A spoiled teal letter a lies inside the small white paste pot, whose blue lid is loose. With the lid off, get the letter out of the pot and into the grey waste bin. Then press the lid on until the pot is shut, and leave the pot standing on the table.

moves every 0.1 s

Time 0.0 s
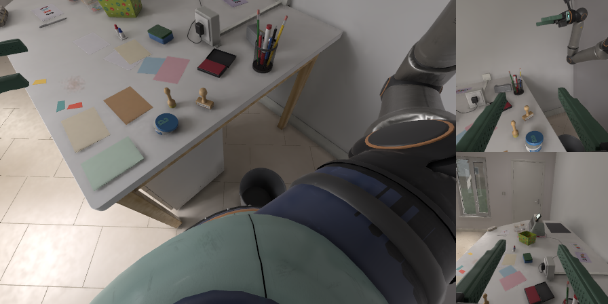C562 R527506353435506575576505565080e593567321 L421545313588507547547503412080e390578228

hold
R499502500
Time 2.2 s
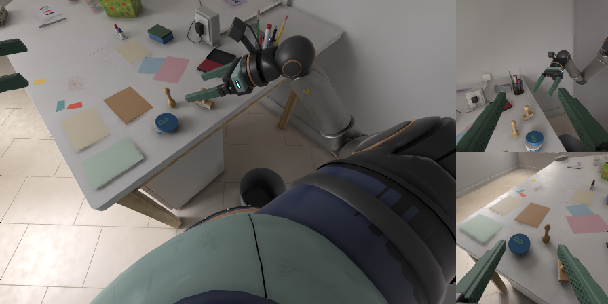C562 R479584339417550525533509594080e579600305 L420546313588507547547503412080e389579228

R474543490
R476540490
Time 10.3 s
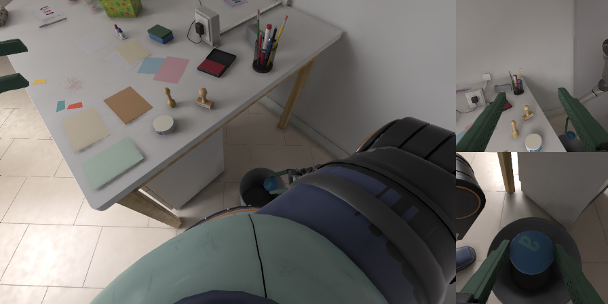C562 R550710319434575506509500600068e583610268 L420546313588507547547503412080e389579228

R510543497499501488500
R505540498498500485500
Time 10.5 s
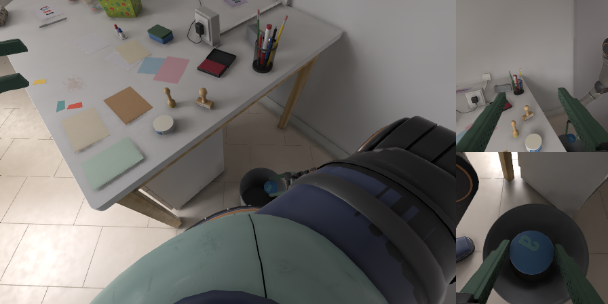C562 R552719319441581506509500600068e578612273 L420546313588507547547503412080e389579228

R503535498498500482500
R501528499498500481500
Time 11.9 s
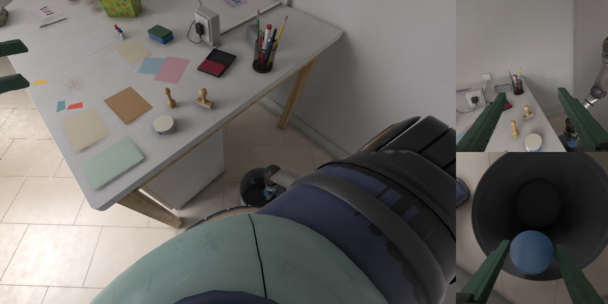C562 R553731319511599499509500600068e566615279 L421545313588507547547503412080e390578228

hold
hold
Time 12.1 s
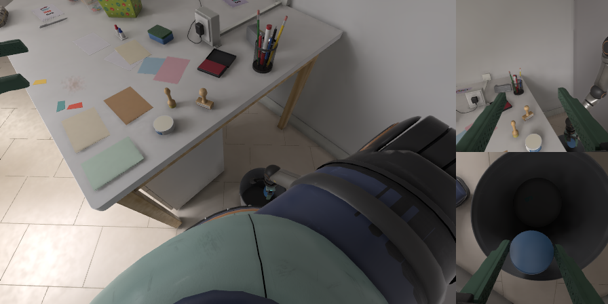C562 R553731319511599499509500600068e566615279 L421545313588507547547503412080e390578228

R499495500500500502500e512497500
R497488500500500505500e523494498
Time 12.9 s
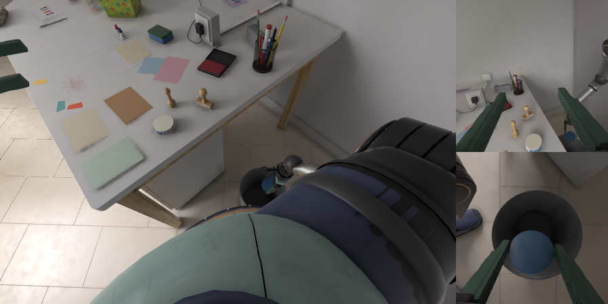C562 R547704320478597502509500600068e593603273 L421545313588507547547503412080e390578228

R485451503502499516500e529476494
R483451504501499514500e523479496
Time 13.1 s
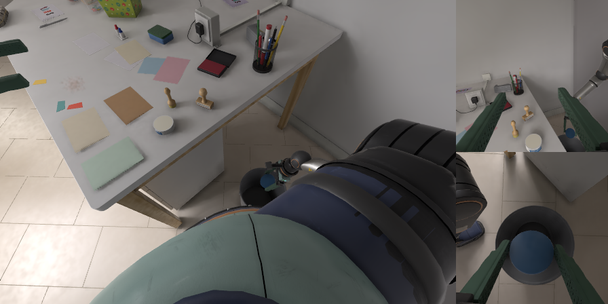C562 R543694320467594503508500600068e599598272 L421545313588507547547503412080e390578228

R480450505500498511500
R478451505500498509500
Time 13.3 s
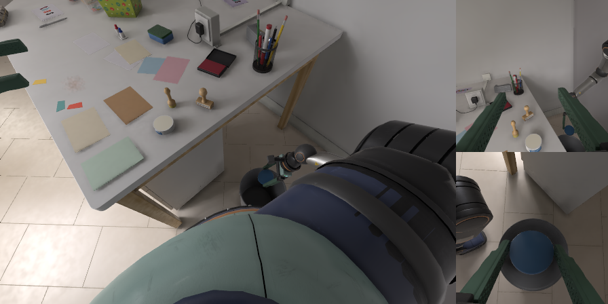C562 R538683321460592502506500600068e603594272 L420546313588507547547503412080e389579228

R478451505500498508500
R478451504500498508500
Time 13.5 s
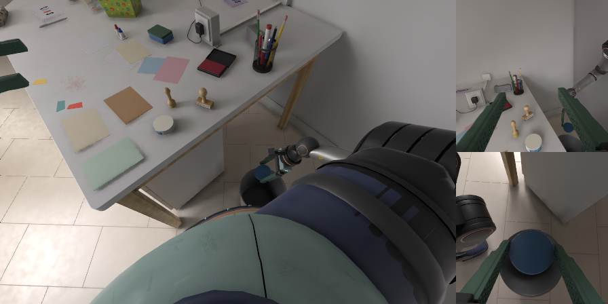C562 R534673322455589502505501600068e606591273 L420546313588507547547503412080e389579228

R477450504500497508500
R477451504500497508500e506490506
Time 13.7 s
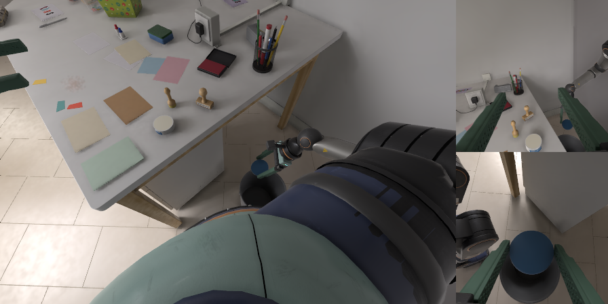C562 R529662322450586501503501600068e608587275 L420546313588507547547503412080e389579228

R477451504500497508500
R477451504500498508500
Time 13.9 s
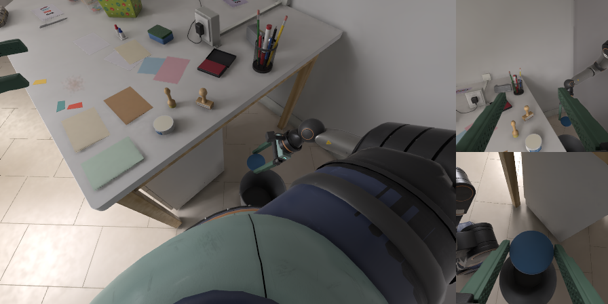C562 R524651323445583500500501600068e610585276 L421545313588507547547503412080e390578228

R477451504500498508500
R477451504500498508500
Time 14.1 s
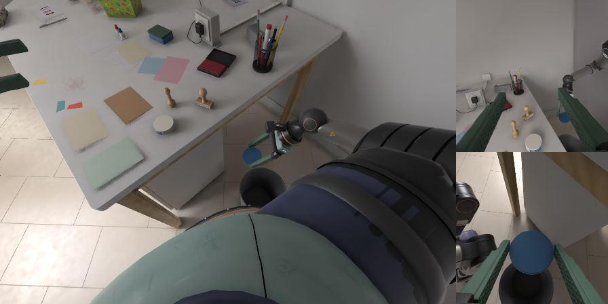C562 R519640324440580499499501600068e610583279 L421545313588507547547503412080e390578228

R477450504500497508500
R477451504500497508500
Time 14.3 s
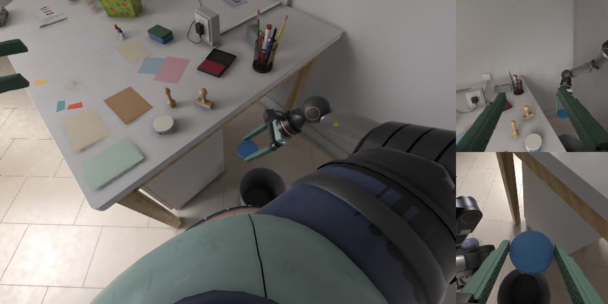C562 R514629325436577498497500600068e610582282 L421545313588507547547503412080e390578228

R477451504500497508500
R476452504500498509500
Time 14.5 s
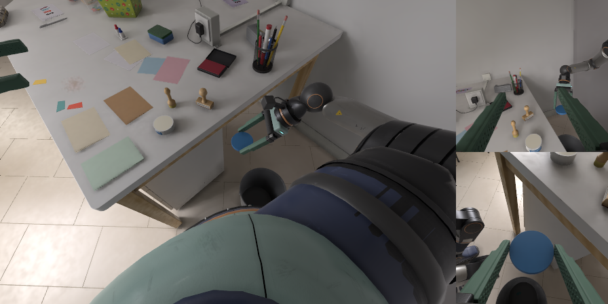C562 R509618325431573496495500600068e610581286 L421545313588507547547503412080e390578228

R473459504500500508500
R468467505500504507500
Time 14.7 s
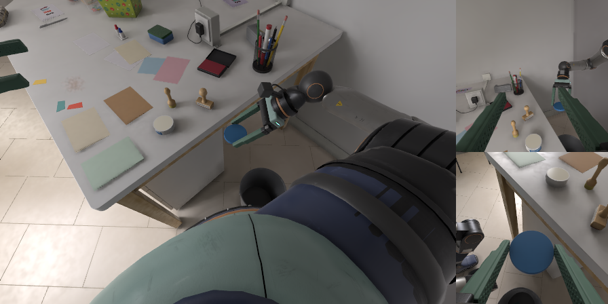C562 R503610326428569497496500600068e608581291 L421545313588507547547503412080e390578228

R461479506500508506500
R455490507501512506500e473521522
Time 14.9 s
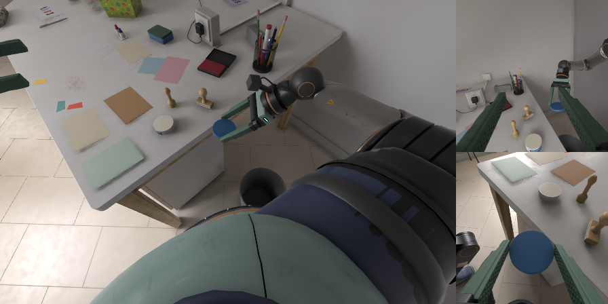C562 R494606328425566502503500600068e605582297 L421545313588507547547503412080e390578228

R451497508501515505500e461537516
R449500508501516505500e450545509
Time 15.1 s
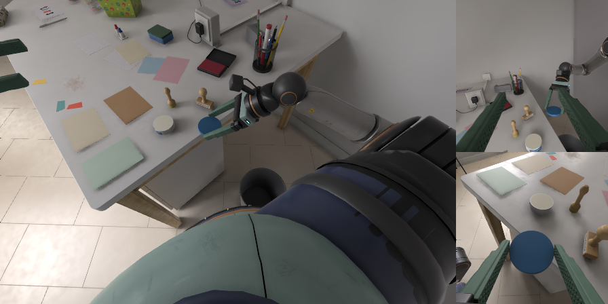C562 R483606329423563511514499599068e596590300 L420546313588507547547503412080e389579228

R453501507501515504500
R459501506500514504500
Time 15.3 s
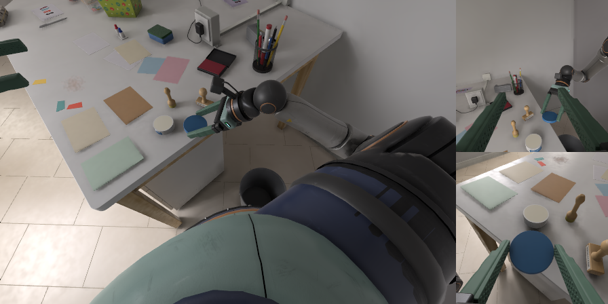C562 R474606330423561520525499597068e585599301 L420546313588507547547503412080e389579228

R471501505500510503500
R482501503500506502500
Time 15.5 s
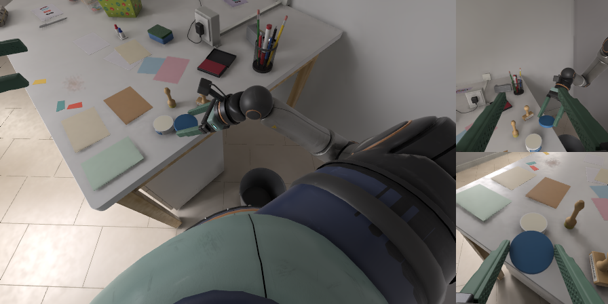C562 R468606331423559525531500595068e577604301 L420546313588507547547503412080e389579228

R492501502
hold
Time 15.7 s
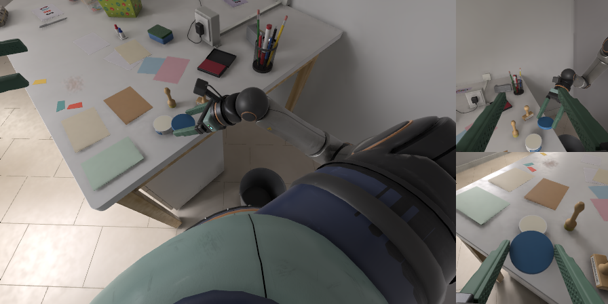C562 R467607332424559526532500595068e574606300 L420546313588507547547503412080e389579228

hold
R500500499
R499500500
R492501502501500501500
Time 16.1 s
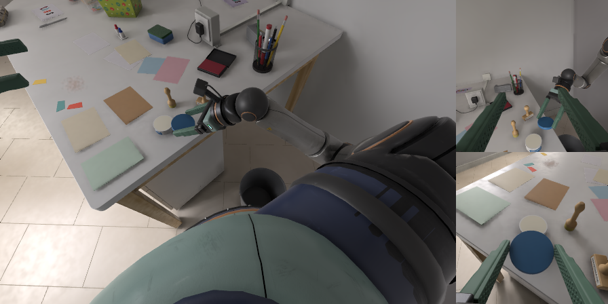C562 R467607332423559526532500595068e574606300 L420546313588507547547503412080e389579228

R483503506502500503500
R477505508502500504500
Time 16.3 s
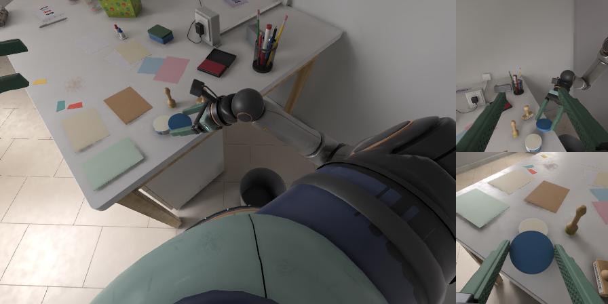C562 R463607333422557527532500595068e571607300 L420546313588507547547503412080e389579228

R475506509502500505500
R477506509502500505500
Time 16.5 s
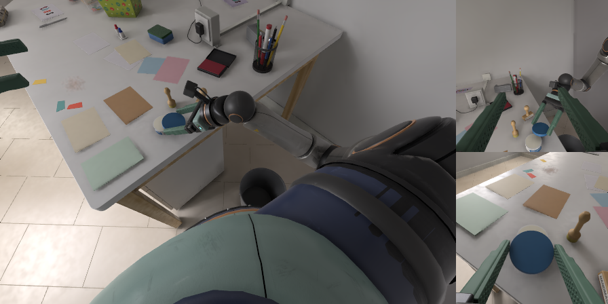C562 R458609335420554527532499595068e567608300 L420546313588507547547503412080e389579228

R480505508501501504500
R487506505501501502500
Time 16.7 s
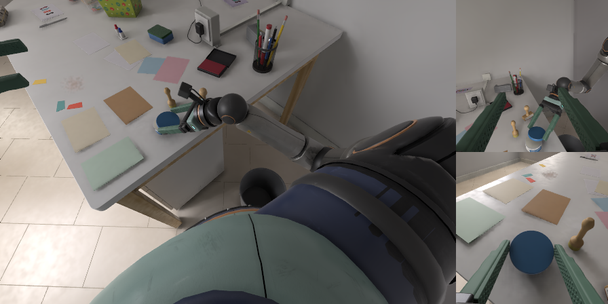C562 R453610337419551528533500595068e564609299 L421546313588507547547503412080e389579228

R492508502
R495506502500500500500
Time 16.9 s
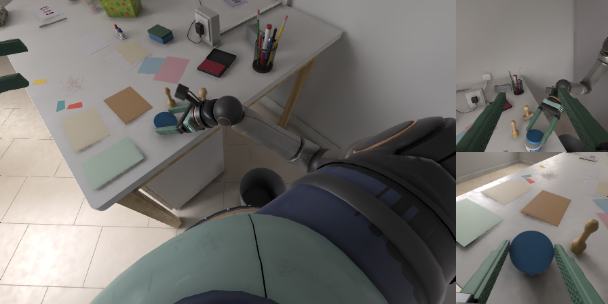C562 R451611337419551529533499594068e563610299 L421546313588507547547503412080e389579228

R495504501
R494502502499500498500
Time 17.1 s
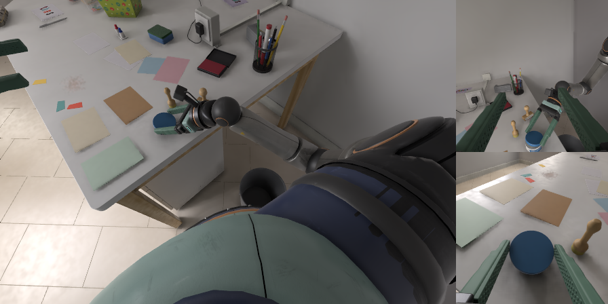C562 R450612337419551528533499594068e562610299 L420546313588507547547503412080e389579228

R494502502499500497500
R494502502499500496500
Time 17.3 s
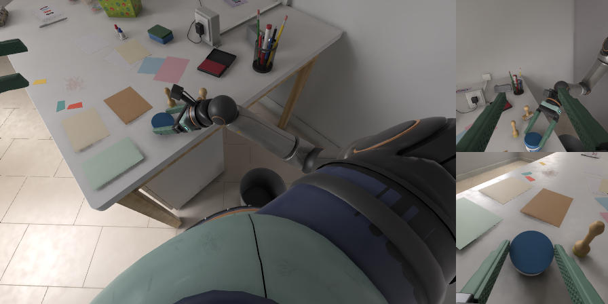C562 R449613338420553528533499594068e559610300 L420546313588507547547503412080e389579228

R495502502498500495500
R495503502498500494500
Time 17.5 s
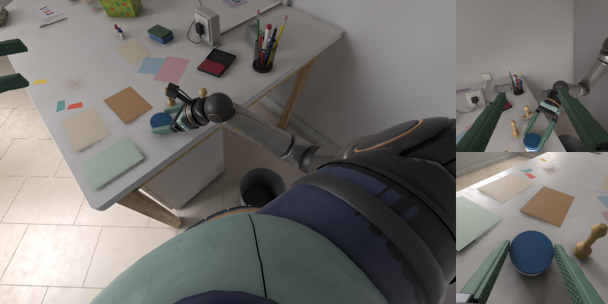C562 R448613338422556528533500594068e557609301 L420546313588507547547503412080e389579228

R496503501498500494500
R497503501498500494500
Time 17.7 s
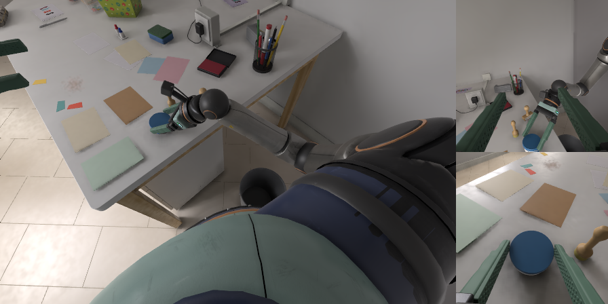C562 R447613339424560527533499594068e554609303 L420546313588507547547503412080e389579228

R497504501498499494500
R497504501498500494500
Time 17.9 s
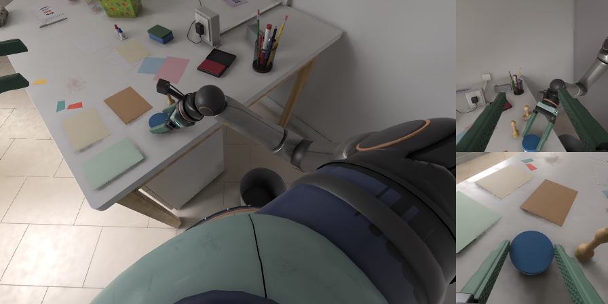C562 R446614339427563525532499595068e552608305 L420546313588507547547503412080e389579228

R499503501498500495500
R499503500499500497500
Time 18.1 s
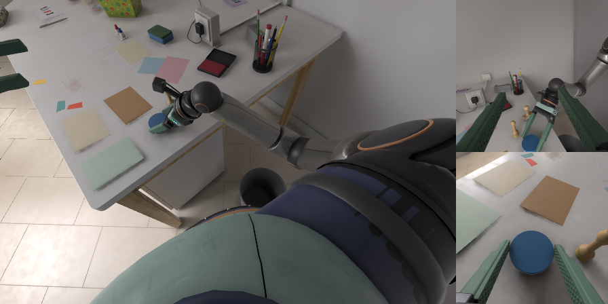C562 R446614339429567524533500595068e550607306 L420546313588507547547503412080e389579228

hold
R500502500
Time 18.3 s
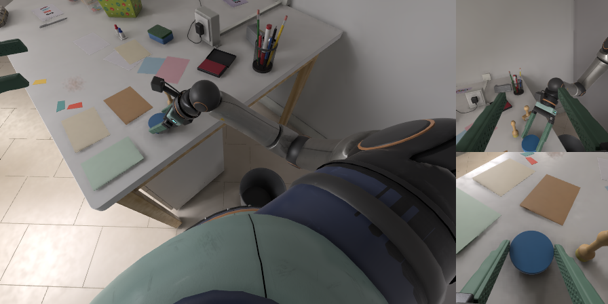C562 R446614339430567524533500595068e549607307 L420546313588507547547503412080e389579228

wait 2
R500504500
R500506500
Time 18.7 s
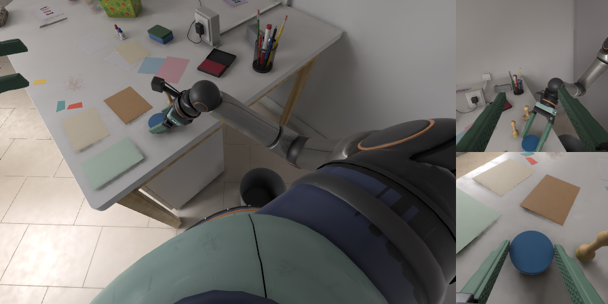C562 R446614339430567524533500595068e549607307 L420546313588507547547503412080e389579228

R500510500
R500514500
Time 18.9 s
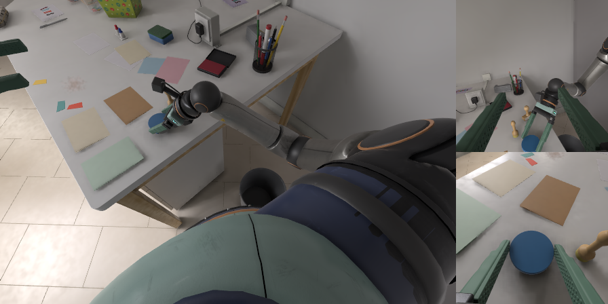C562 R446613339429566525532499595068e550606307 L421545313588507547547503412080e390578228

R500517500
R500521500
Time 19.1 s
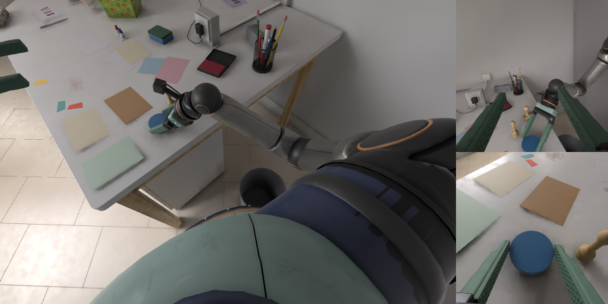C562 R445614342428565525533499595068e550608309 L420546316588507547547503412080e388579231

R500522500
R500524500
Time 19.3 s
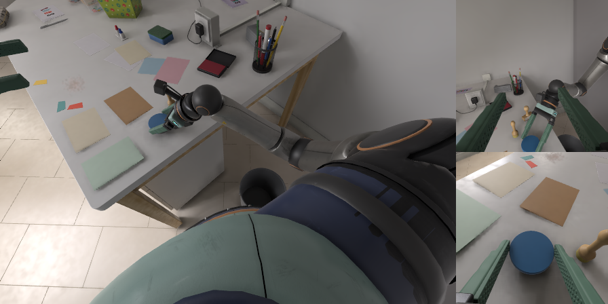C562 R445615342428564526533499594068e550608308 L420546316588507547547504412080e388579231

hold
hold
R500521500
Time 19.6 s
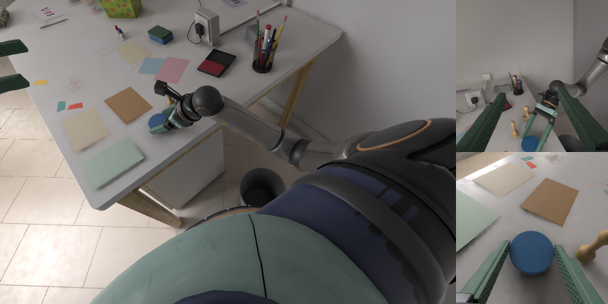C562 R445615342427563526533498594068e550608308 L420546316588507547547504412080e388579231

R500518500
R501514500
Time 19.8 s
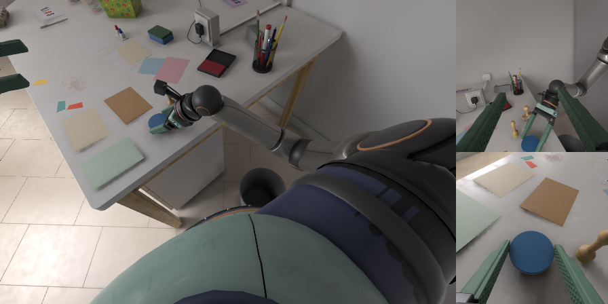C562 R445615342428564526533498594068e550608308 L420546316588507547547503412080e388579231

R501509500
R501504500
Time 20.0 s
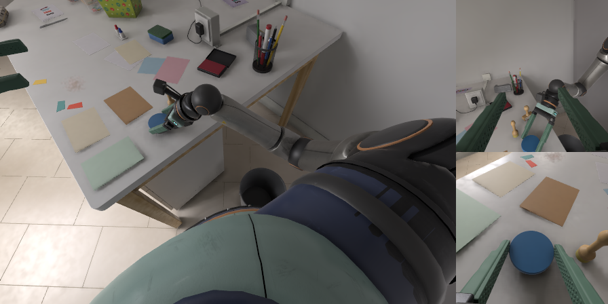C562 R445614339428565526532498595068e550608306 L420546313588507547547503412080e389579228

R501499500
R501497499
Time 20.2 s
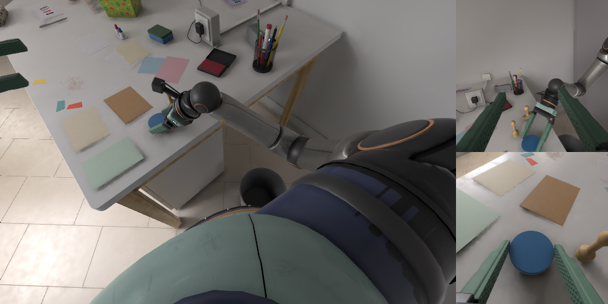C562 R446614339430567525532499595068e549607307 L420546313588507547547503412080e389579228

R500495500
R500495500
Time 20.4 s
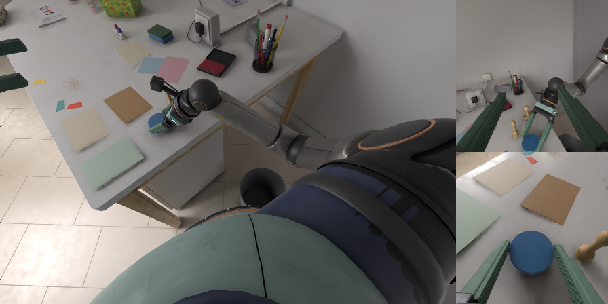C562 R446613339430568524533499595068e549607307 L420546313588507547547503412080e389579228

hold
hold
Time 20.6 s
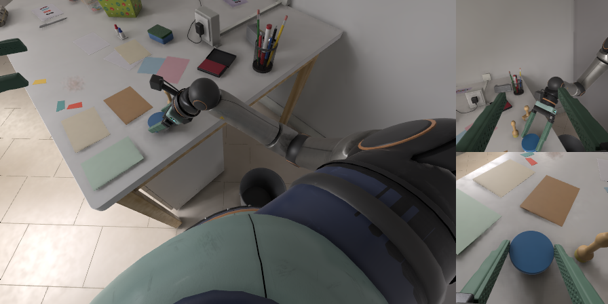C562 R446613339430567524533499595068e549606307 L420546313588507547547503412080e389579228

hold
R500502500
R500504500
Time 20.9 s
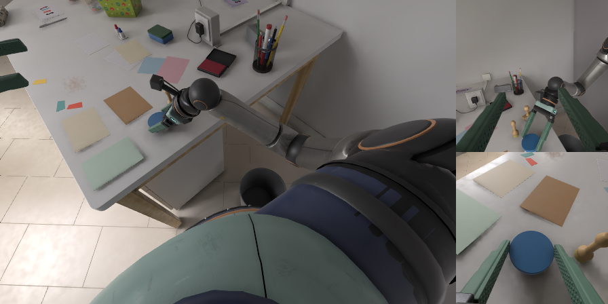C562 R446613339430567524533499595068e549607307 L420546313588507547547503412080e389579228

R500505500
R500504500500500500512
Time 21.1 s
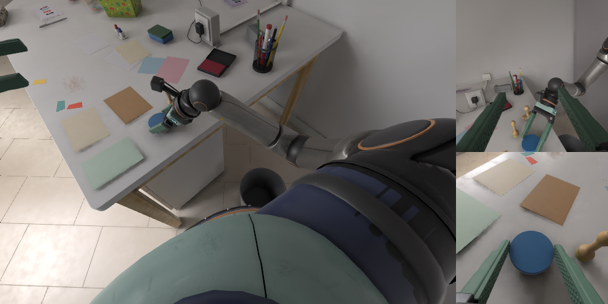C562 R446614339430567524533499595068e549607307 L420546313588507547547503412080e389579228

hold
R500502500
